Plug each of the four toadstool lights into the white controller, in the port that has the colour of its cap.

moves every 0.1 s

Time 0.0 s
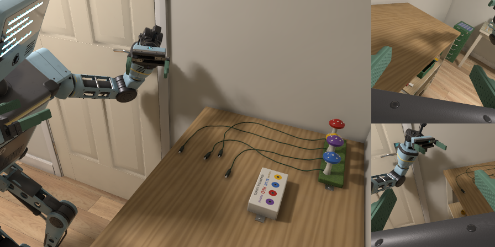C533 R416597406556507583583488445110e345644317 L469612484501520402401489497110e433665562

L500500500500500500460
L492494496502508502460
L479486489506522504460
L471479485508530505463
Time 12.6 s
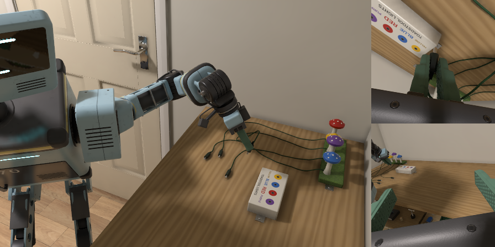C533 R371597351600507498499488401110e258644362 L551651436553581477509521597012e492637513

L541504476511519475500e510503491
L539508477510518476500e507502493
L532513482507512484500e507502493
L522516488
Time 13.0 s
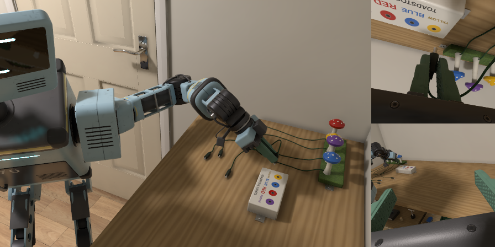C533 R371597351600507498499488401110e258644362 L568654426571565472536500593012e497639509

L512512495500501499500
L504505499
hold
hold
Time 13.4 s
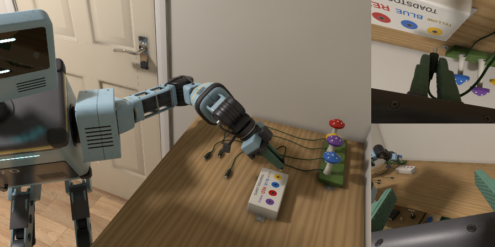C533 R371597351600507498499488401110e258644362 L571657425571564472537500593012e498639508

hold
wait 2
L499502499
L498503498
L498504498
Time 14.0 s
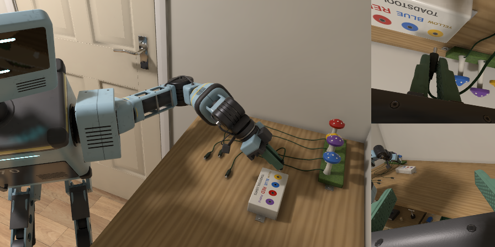C533 R371597351600507498499488401110e258644362 L570657425571564472537500593012e498639508

L498505498
L499506499
L499505499
L499505499
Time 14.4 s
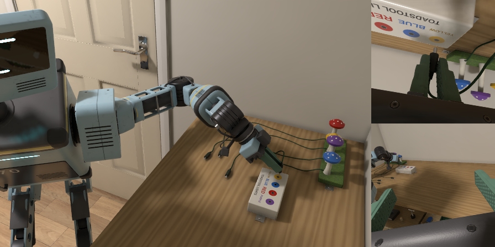C533 R371597351600507498499488401110e258644362 L570660424571564472537500593012e497639508

L499506500
L500506500
L500505500
L500506500
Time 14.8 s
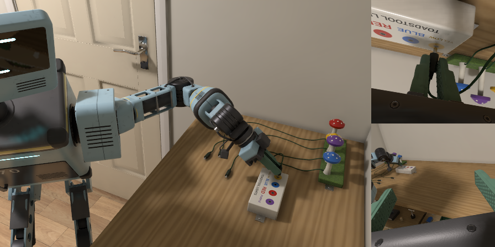C533 R371597351600507498499488401110e258644362 L569662424571564472537500593012e497640508

L500506500
L500507500
L500508500
L500510500
